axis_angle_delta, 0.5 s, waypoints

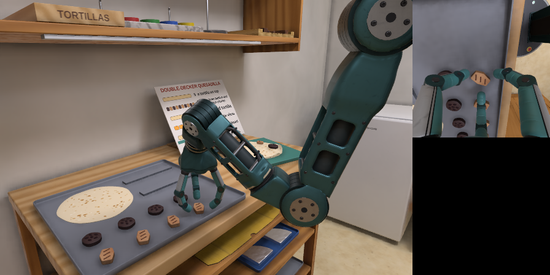R 412 71 31, 0 0 -100, -76 65 0, 53, tips 0 -34 153, 30 18 152, -31 18 152. Base. Camera 13 546 384, 59 -76 -28, -79 -61 -3

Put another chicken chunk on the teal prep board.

position: 0.2 0.0 -1.2; rotation: 0.00 0.00 1.00 2.5; gripper: 2.7; thumb: 0.0 1.3 0.0; index: -1.2 -0.7 0.0; middle: 1.2 -0.7 0.0
base: 0.0 0.0 0.0
